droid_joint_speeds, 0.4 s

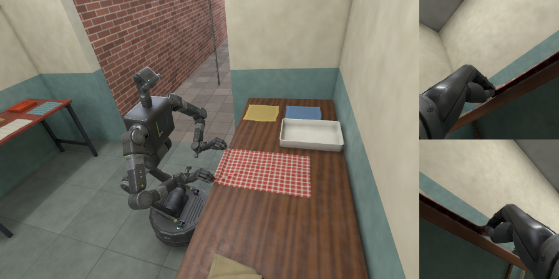R joints 26 44 -84 112 -83 -83 111, 419 -147 21, 94 1 -34, 34 0 94, 0, tips 17 51 120, 17 59 126, 4 51 123, -12 50 122, -28 53 109. L joints 30 43 -89 112 -81 -86 111, 421 144 20, 94 0 -35, -35 0 -94, 0, tips 14 -42 125, 22 -50 126, 3 -48 125, -13 -47 122, -27 -49 110. Torso joints 253. Base. Camera 825 -1017 986, -33 75 -58, 94 31 -13

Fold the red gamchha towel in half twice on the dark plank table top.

[0.07, 0.09, 0.11, 0.32, 0.33, 0.12, -0.30, 1.00, 0.000, 0.000, 0.000, 0.000, 0.000, 0.000, 0.000, 0.000, 0.000, 0.000, 0.000, 0.000, 0.000, 0.000, 0.000, 0.08, 0.09, 0.11, 0.33, 0.33, 0.12, -0.28, 1.00, 0.000, 0.000, 0.000, 0.000, 0.000, 0.000, 0.000, 0.000, 0.000, 0.000, 0.000, 0.000, 0.000, 0.000, 0.000, 0.000, 0.000, 0.000, 0.000]
